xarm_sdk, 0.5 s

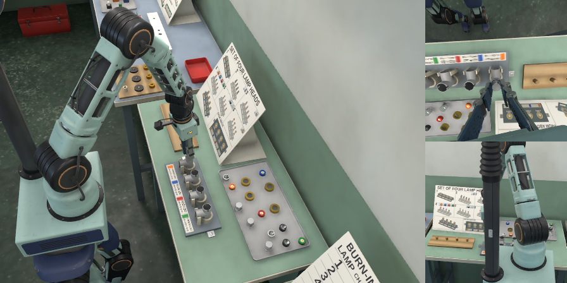R 393 231 108, 10 2 -100, -25 97 0, 23. Base. Camera 203 -697 1182, 20 65 -73, 97 -25 4
arm.set_servo_cartesian([393.3, 231.3, 108.5, -180.0, 5.7, -165.5])
arm.set_gripper_position(139)
base.move(0.0, 0.0, 0.0)

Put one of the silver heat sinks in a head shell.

arm.set_servo_cartesian([393.2, 231.3, 103.2, -180.0, 5.8, -165.6])
arm.set_gripper_position(79)
base.move(-0.1, 0.0, 0.0)
